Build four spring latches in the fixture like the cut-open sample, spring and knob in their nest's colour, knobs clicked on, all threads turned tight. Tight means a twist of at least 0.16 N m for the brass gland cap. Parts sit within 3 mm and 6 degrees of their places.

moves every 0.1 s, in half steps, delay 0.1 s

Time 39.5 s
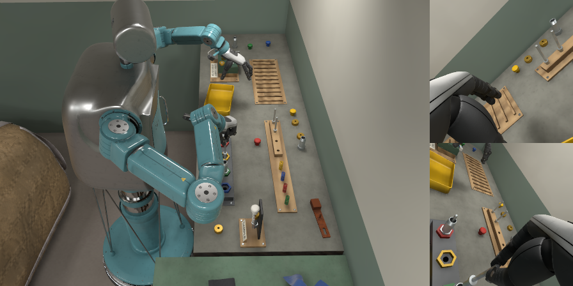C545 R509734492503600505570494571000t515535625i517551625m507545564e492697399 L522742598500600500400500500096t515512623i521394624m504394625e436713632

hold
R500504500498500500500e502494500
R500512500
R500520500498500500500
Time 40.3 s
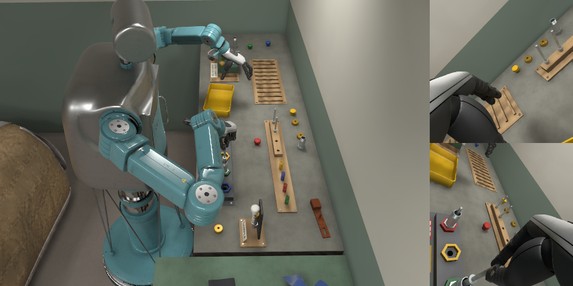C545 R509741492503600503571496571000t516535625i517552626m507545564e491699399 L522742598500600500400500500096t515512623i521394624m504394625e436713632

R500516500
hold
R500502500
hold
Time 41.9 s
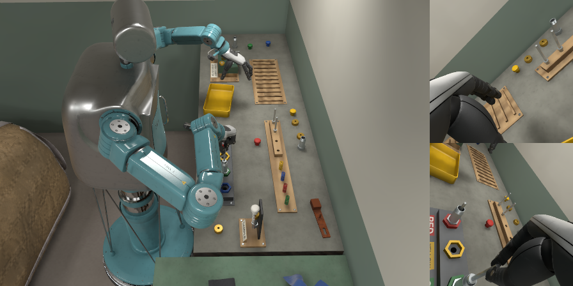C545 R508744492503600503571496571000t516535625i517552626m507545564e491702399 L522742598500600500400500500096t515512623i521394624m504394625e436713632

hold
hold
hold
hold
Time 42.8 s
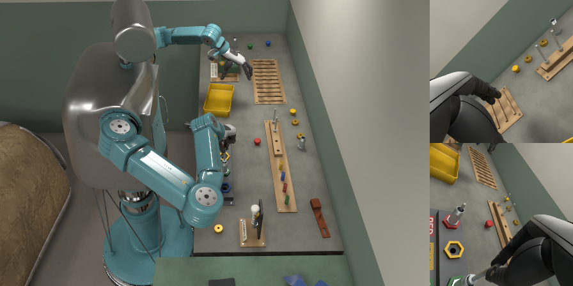C545 R508744492503600503570496571000t516535625i517552626m507545564e491702399 L522742598500600500400500500096t515512623i521394624m504394625e436713632

R500508500
hold
hold
hold
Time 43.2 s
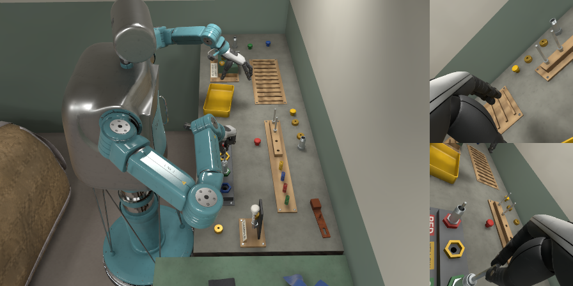C545 R508745492503600503570496571000t516535625i517552626m507545564e490703399 L522742598500600500400500500096t515512623i521394624m504394625e436713632

R500514500
R500528502
R500540500
R498544500
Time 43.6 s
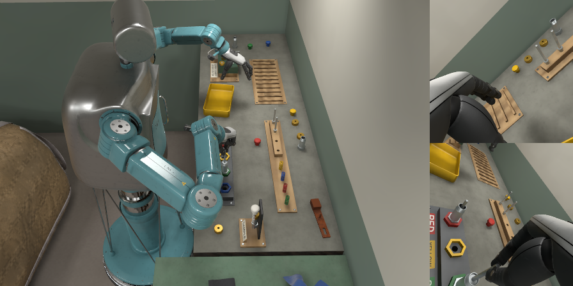C545 R508749492503600503570496571000t516535625i516552626m507545564e489706399 L522742598500600500400500500096t515512623i521394624m504394625e436713632

R498544500e492520499
R500538500e494516500
R500522500e496510500
R500508500e498504500
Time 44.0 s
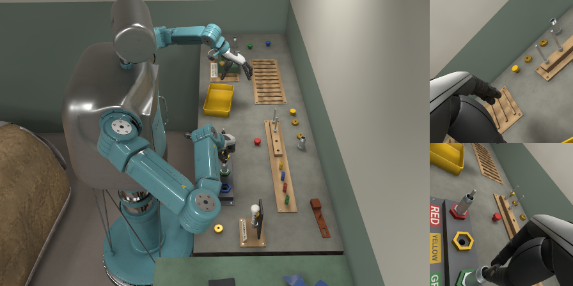C545 R508756492503600503571496571000t516535625i516552626m507545564e488709399 L522742598500600500400500500096t515512623i521394624m504394625e436713632

hold
hold
hold
R500500500500502498500t500505499i500498500
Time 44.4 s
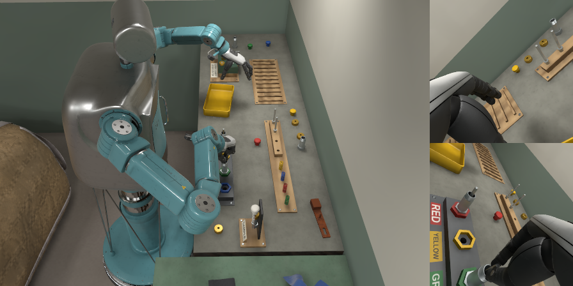C545 R508758492503600503570496571000t516535625i516552626m507545564e488709399 L522742598500600500400500500096t515512623i521394624m504394625e436713632

R500500500500504500500t500499500i500501500
R500500500500504500500
R500496500t500498500i500501500
R498478500t500498500
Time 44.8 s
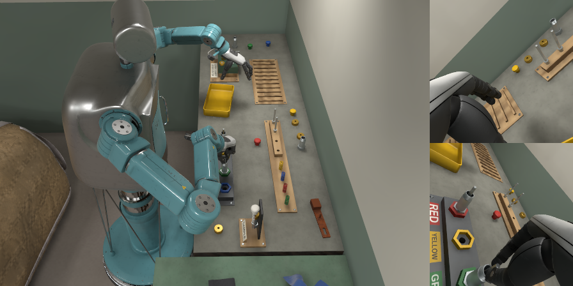C545 R509757492503600503572496569001t515534625i516554626m507545564e488710400 L522742598500600500400500500096t515512623i521394624m504394625e436713632

R504460498t500497500i499502501
R525454486500506500500t500493500i499510500m500500502
R550458470500514500500t500489499i499514499m500499507
R573476454500520500500t500490499i499514499m500500505
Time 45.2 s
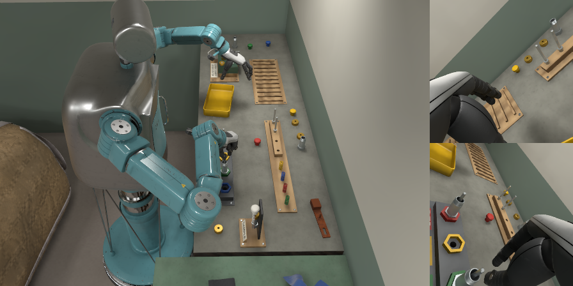C545 R513749489503600503575495566011t515527625i516561626m507545566e489705398 L522742598500600500400500500096t515512623i521394624m504394625e436713632

R588494445500522500500t500495499m500500503e486476473
R594506440500524500500t500499500i500504500m500499504
R594512440500526500500t500501500
R594516442500526498500m499499504
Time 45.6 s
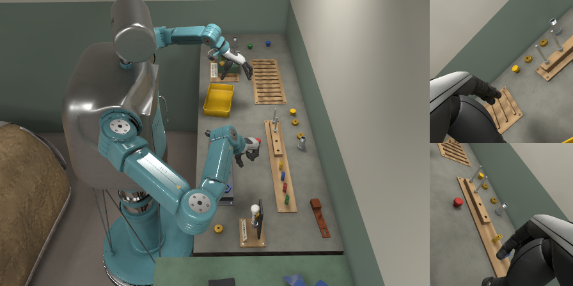C545 R529749479503600502584496554020t515522624i515571626m507544571e487701394 L522742598500600500400500500096t515512623i521394624m504394625e436713632

R594518442500526498500t500501500
R592522443500524498500
R590528443500524498500e504502506
R584536447500522498500
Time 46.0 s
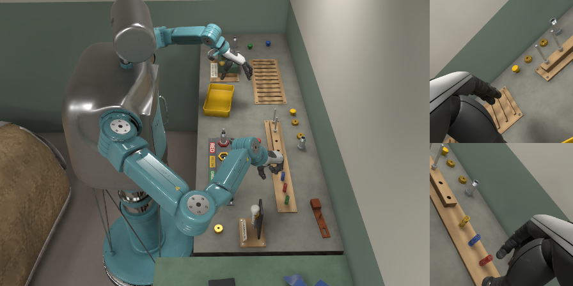C545 R549753467504600502592495538019t515523624i515571626m506543574e486702393 L522742598500600500400500500096t515512623i521394624m504394625e436713632

R575542454500520498500
R552546468500514498500
R529540484500508498500
R510524495
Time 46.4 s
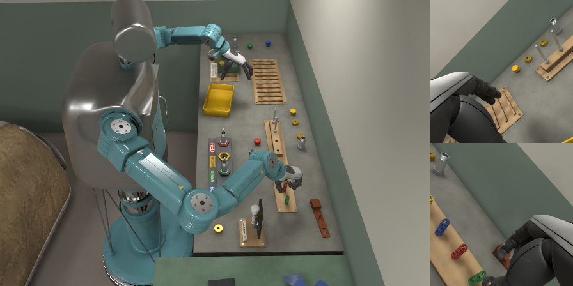C545 R562761458505600501596495527019t515523624i515571626m506543574e488704396 L522742598500600500400500500096t515512623i521394624m504394625e436713632

hold
hold
R500500500
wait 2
R500516500t500504500i500494500
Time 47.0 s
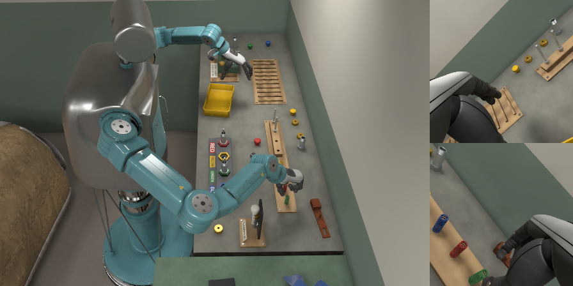C545 R563763458505600501596494526019t515523624i515571626m506543574e488706397 L522742598500600500400500500096t515512623i521394624m504394625e436713632

R500532500
R500540500t500504500i500494500
R500536500t500504500i500494500
R498522500i500494500
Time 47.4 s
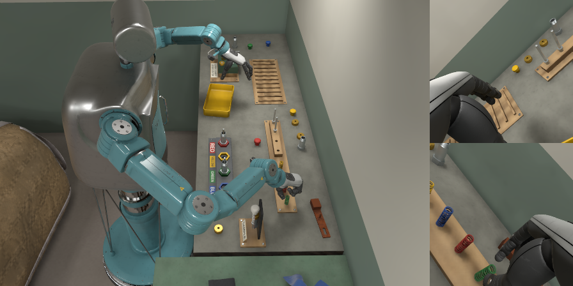C545 R563769458505600501596495526012t516527624i516565626m506543574e487708398 L522742598500600500400500500096t515512623i521394624m504394625e436713632

R498508500t499504500i500493500
R500500500t500504500i501493499
Rt500504500i501493500
Rt500499500i500496500
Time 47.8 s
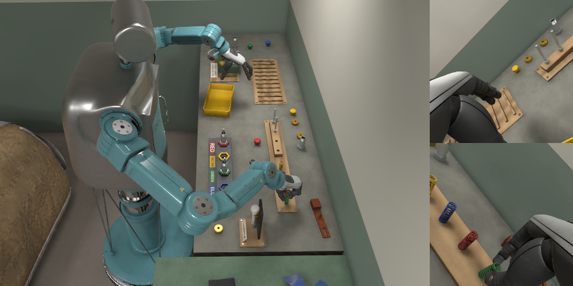C545 R563771458505600501596494526004t515531624i516557626m506543574e487710399 L522742598500600500400500500096t515512623i521394624m504394625e436713632

Rt500503499i500495498
Rt501508497i502492496m501500497
Rt501512497i502490496
Ri501491497m500500497
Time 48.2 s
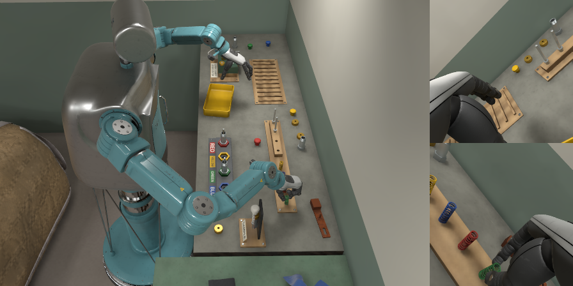C545 R563771458505600501596494526003t515531624i517555625m506543572e487710399 L522742598500600500400500500096t515512623i521394624m504394625e436713632

R500488500i501491497m500500497
R500468500m500500497
R492444505500502500500i502490496m500500497e503470488
R475426516
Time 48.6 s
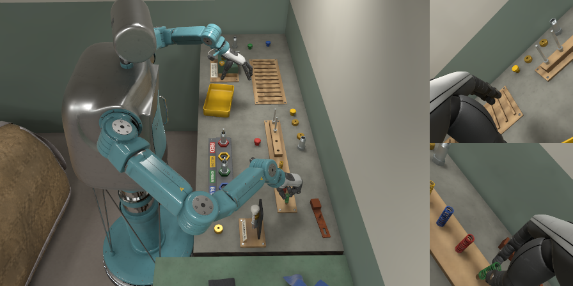C545 R563767458505600501596494526002t515532624i516556626m506543569e487709398 L522742598500600500400500500096t515512623i521394624m504394625e436713632

R454424530500504500500m500500497
R433434541
R418450551500506502500
R410462553500506502500t502510497i501491497m500501497
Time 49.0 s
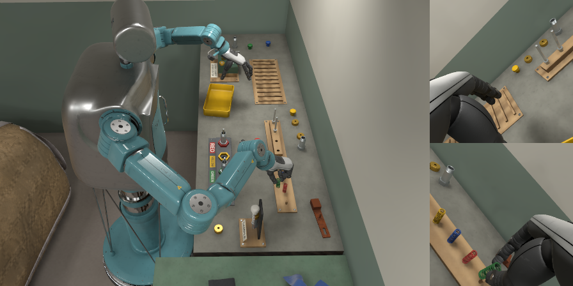C545 R552753464506600501597494524002t515532624i517556625m506543566e487703395 L522742598500600500400500500096t515512623i521394624m504394625e436713632

R408472557500506500500e513500515
R408478557500506500500e520502525
R406480560500506502500e525508536
R406482558500506502500e528512548
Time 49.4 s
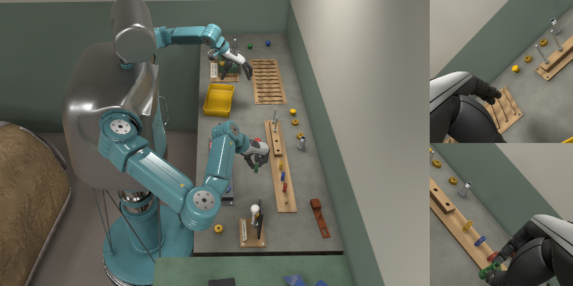C545 R533747476506600501598494519003t515533624i516556625m506544563e489703398 L522742598500600500400500500096t515512623i521394624m504394625e436713632

R408482557500506500500e533514560
R412482555498506500500e534516572
R423486546498506502500e530514570
R443490535e525504558
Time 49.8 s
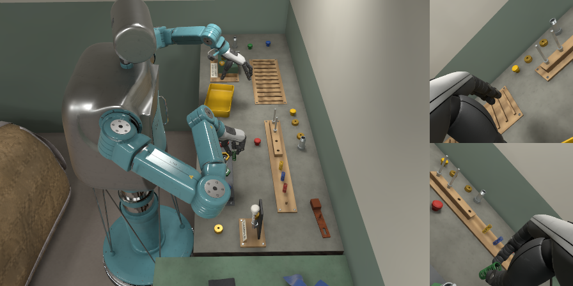C545 R514743488506600501599494515003t515533624i516556625m506544563e495706409 L522742598500600500400500500096t515512623i521394624m504394625e436713632

R466494521500502500500e519494537
R487496509e509492517
hold
R500500500500500502500
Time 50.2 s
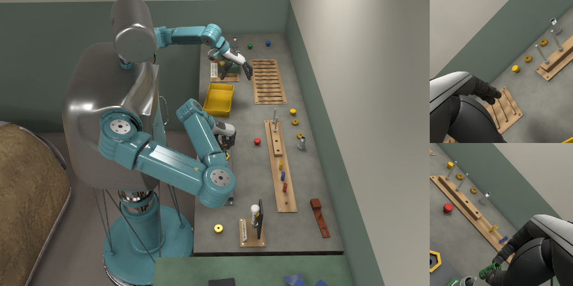C545 R508742491506600501599494513003t515533624i516556625m506544563e499706418 L522742598500600500400500500096t515512623i521394624m504394625e436713632

hold
hold
R502510500500500504500
R504520500502500506500
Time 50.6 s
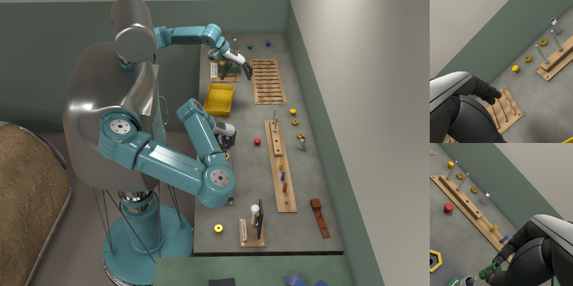C545 R508742492505600501599495513003t515533624i516556625m506544563e499706418 L522742598500600500400500500096t515512623i521394624m504394625e436713632

R504528500502500506500
R502530500t503509498m500501499
R500530500
R498528500502500500500
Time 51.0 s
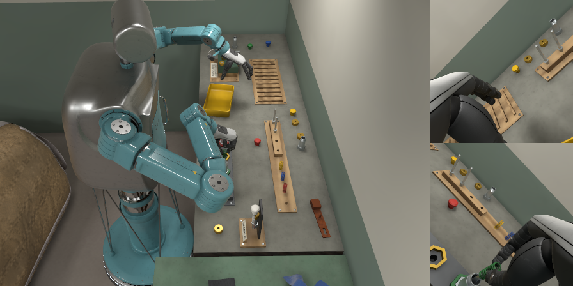C545 R508748492502600502599498513003t515532624i516556625m506545563e498709416 L522742598500600500400500500096t515512623i521394624m504394625e436713632

R500518500
R500508500
R500502500
hold
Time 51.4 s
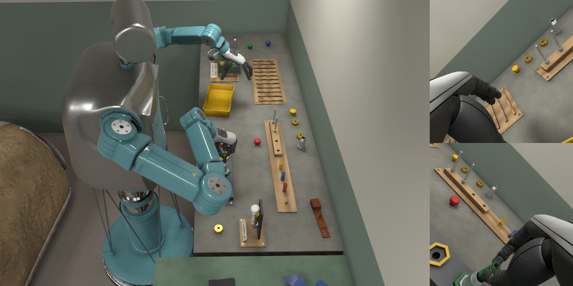C545 R508751492502600503599498513004t516532624i516556625m507546562e496711415 L522742598500600500400500500096t515512623i521394624m504394625e436713632

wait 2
R500500498
R500502496
R498506498
R498510500
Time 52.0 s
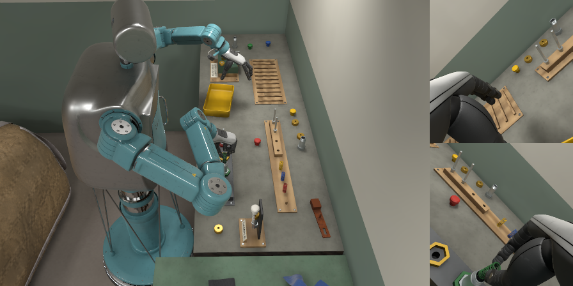C545 R508751491502600503599498513004t516532624i516556625m507546562e496711415 L522742598500600500400500500096t515512623i521394624m504394625e436713632

R500510500
R500510500
R500510500
R500510500
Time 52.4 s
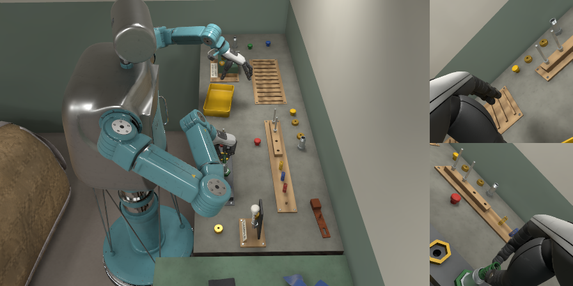C545 R508753491502600503599498513004t516532624i516556625m507546562e496712414 L522742598500600500400500500096t515512623i521394624m504394625e436713632

R500510500t501510497
R500510500
R500512500
R500512500
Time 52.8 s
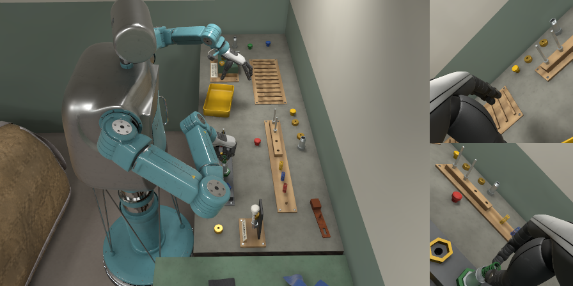C545 R508755491502600503599498513003t516532624i516556625m507546562e495713414 L522742598500600500400500500096t515512623i521394624m504394625e436713632

R500510500e500498500
R500508500
hold
hold
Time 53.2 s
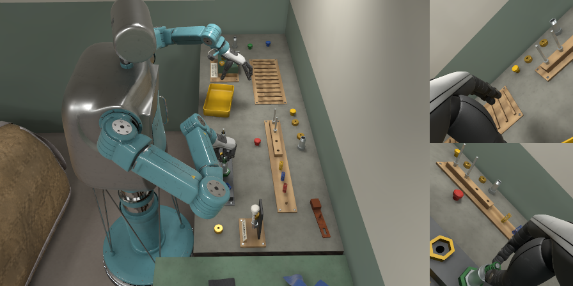C545 R508757491502600503599498513003t516533624i516556625m507546562e495714414 L522742598500600500400500500096t515512623i521394624m504394625e436713632

hold
R500500500500498500500t500507498i501493498
R500500500500496500500t500502499i500498499
Rt500499500i500501500
R500496500t501499500i500501500
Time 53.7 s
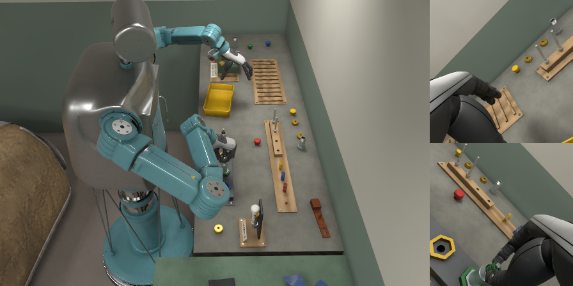C545 R508758491502600503599498514004t515532624i516557626m507546562e495713414 L522742598500600500400500500096t515512623i521394624m504394625e436713632

R500478500t501498500i500502500
R502458500t501498500i500502500
R514440495t500494500i499507500m500500502
R531434490t499491500i499512500m500497504
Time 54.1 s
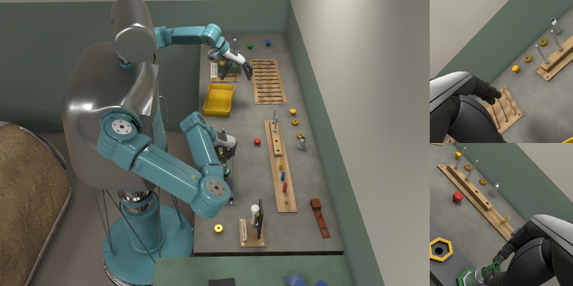C545 R508753491502600503599498514007t516530624i516559626m507546562e495712414 L522742598500600500400500500096t515512623i521394624m504394625e436713632

R561452479498500500500t499494500m500497506e504456474
R586476469498500498500t500498500m500499505e495462464
R599500464m500500504e487478463
R603514464500502498500m500501505e486492469
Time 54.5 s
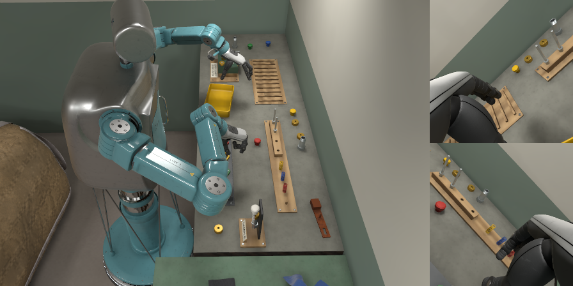C545 R519744487502600502599497515019t515523624i515570626m507543568e496704409 L522742598500600500400500500096t515512623i521394624m504394625e436713632

R601526464m500500505e488498479
R599532464498502496500m500501503e493502487
R599538464m500500502e496506494
R597542464e498508502
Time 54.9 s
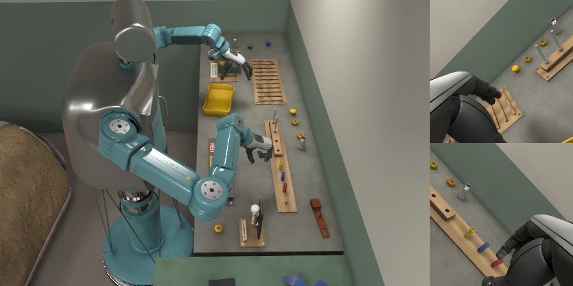C545 R541748480503600501599497513019t515523624i515571626m507543573e494703405 L522742598500600500400500500096t515512623i521394624m504394625e436713632

R588550467500500498500
R576556472
R553554482
R527546492500500498500
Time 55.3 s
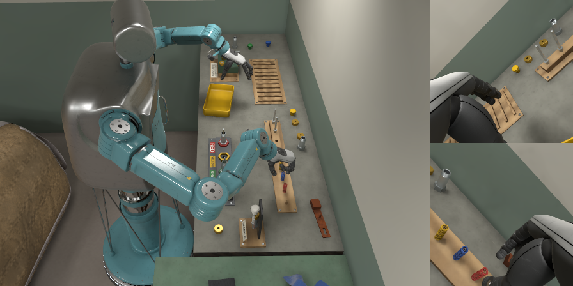C545 R559757473504600501599496513019t515523624i515571626m507543574e494705406 L522742598500600500400500500096t515512623i521394624m504394625e436713632

R510528497
hold
hold
hold
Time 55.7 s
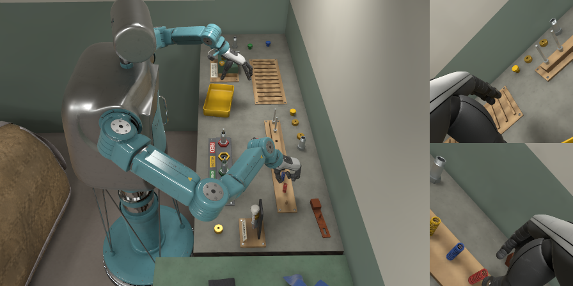C545 R563764471504600501599495513019t515523624i515571626m507543574e494708408 L522742598500600500400500500096t515512623i521394624m504394625e436713632

hold
R500516500t500502500i500496500
R500532500t500505500i500494500
R500538500i500494500
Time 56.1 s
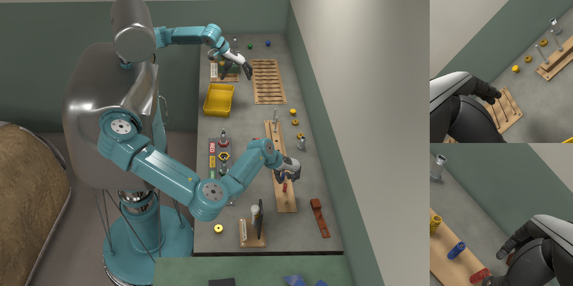C545 R563766471505600501599495513017t516524624i515569626m507543574e494708408 L522742598500600500400500500096t515512623i521394624m504394625e436713632

R500534500500500498500t499504500i500494500
R500522500t499504500i500494500
Rt500504500i501494500
Rt500504500i501494500
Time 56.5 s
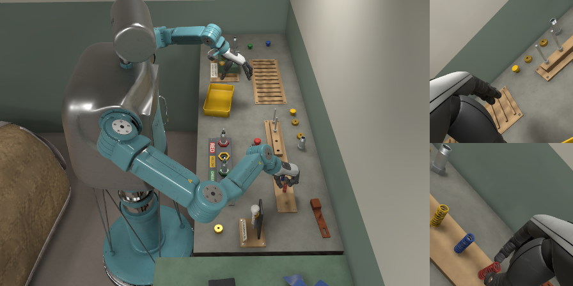C545 R563771471505600500599495513008t515530624i515562626m507543574e493712409 L522742598500600500400500500096t515512623i521394624m504394625e436713632

Rt500504500i501494500
Rt500504500i501494500
Rt500502499i500496498
Rt501506498i501493497m500500498
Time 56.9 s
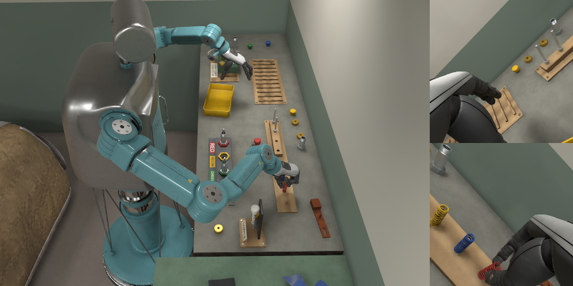C545 R563771471506600500599494513003t515532625i516557627m507543574e493712409 L522742598500600500400500500096t515512623i521394624m504394625e436713632

Rt501511497i501490496m500500497
Rm500500497
R500488500t502512497i502490497m500500497
R498468500m500500497e508478493
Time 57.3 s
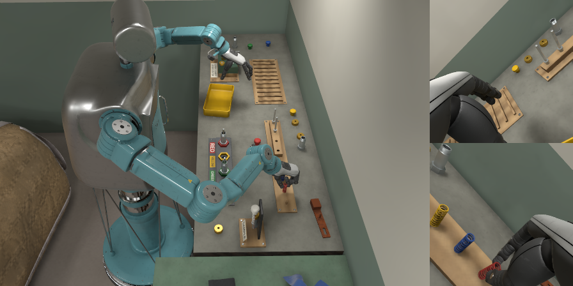C545 R563771471505600500599495513002t515533624i516556626m507543571e493712409 L522742598500600500400500500096t515512623i521394624m504394625e436713632

R487448513500498500500i502489496m500500497
R467440537500492500500t501510497m500500497
R448442558500486500500
R435454571500482502500m500500497
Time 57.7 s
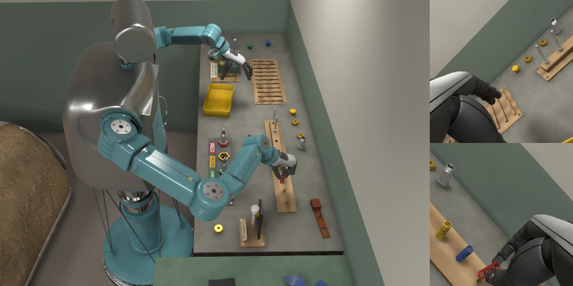C545 R557759478506600501598494518002t515533624i516556626m507543567e495707408 L522742598500600500400500500096t515512623i521394624m504394625e436713632

R428464578500480502500
R426470580500478500500m500500497e516492529
R424472580500478500500
R424476580500480500500
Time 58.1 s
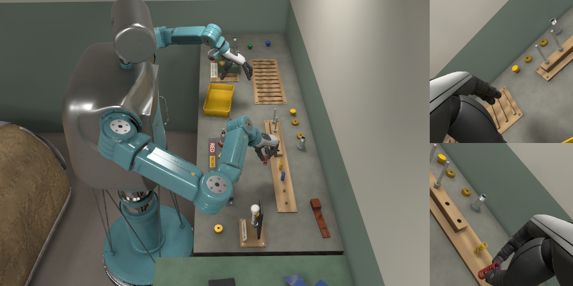C545 R544753492506600501595494531002t515533624i516556626m507544565e497706412 L522742598500600500400500500096t515512623i521394624m504394625e436713632

R424478582500480502500m500501499
R426476582500480502500
R426476580500480500500e519492561
R424476580500478500500
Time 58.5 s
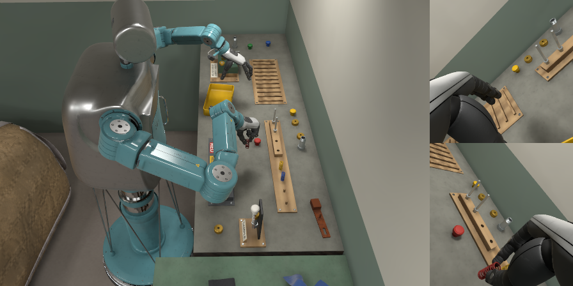C545 R528748509505600502590495544003t515533624i516556626m507544563e501706422 L522742598500600500400500500096t515512623i521394624m504394625e436713632

R424476580500478500500
R428478578500480500500
R439480567500484500500
R454486550500488500500
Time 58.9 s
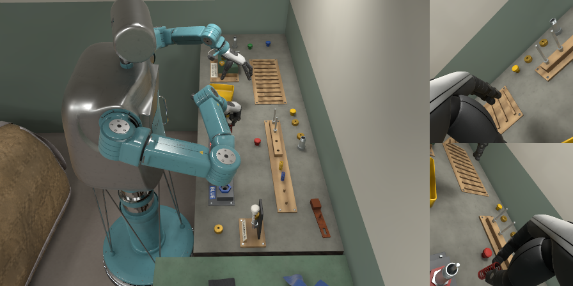C545 R513744525505600503582494557003t515533624i516556626m507545563e504705436 L522742598500600500400500500096t515512623i521394624m504394625e436713632

R472492530500492500500
R489496511
hold
R500500500
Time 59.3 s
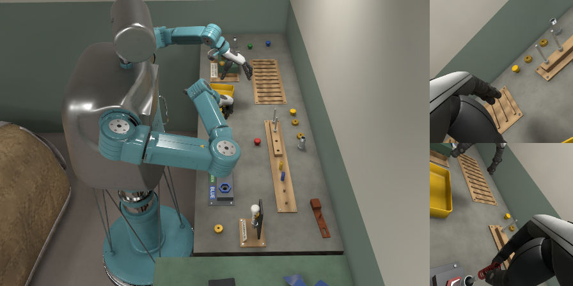C545 R508742531505600503579494561003t515533624i516556626m507545563e504704443 L522742598500600500400500500096t515512623i521394624m504394625e436713632

hold
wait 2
R502512500498500502500t502511497i501491497m500501499
R502522500496500504500e500502502
R502528502
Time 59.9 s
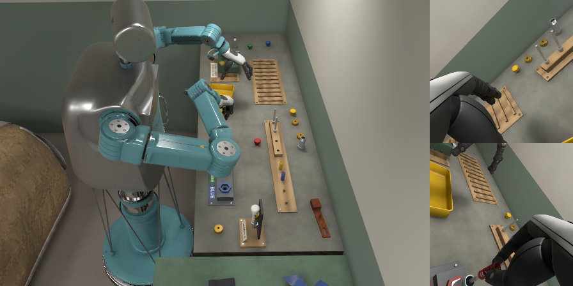C545 R508744531504600502579496561003t515533624i516556626m507545563e504705444 L522742598500600500400500500096t515512623i521394624m504394625e436713632

R502528500
R500528500
R500528500
R500518500
